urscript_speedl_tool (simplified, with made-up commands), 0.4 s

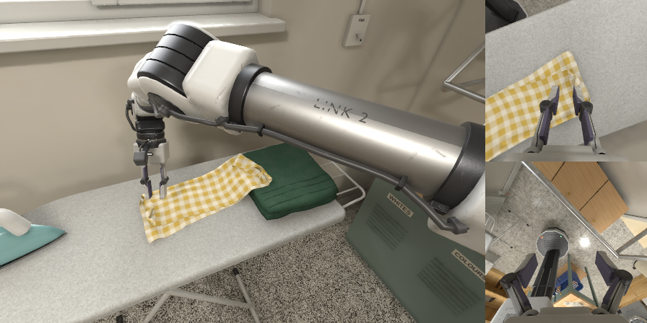R 895 130 398, 0 100 0, 94 0 -35, 96. L -202 497 456, 1 93 -38, -100 0 -3, 24. Camera 1461, 3 64 76, 100 -4 0

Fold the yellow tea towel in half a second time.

right: speedl(in_tool([0.002, 0.000, 0.001, 0.00, 0.00, 0.00]), a=5)
right: rq_move(0)
left: speedl(in_tool([0.008, 0.043, 0.088, -0.07, -0.08, 0.21]), a=5)
left: rq_move(190)
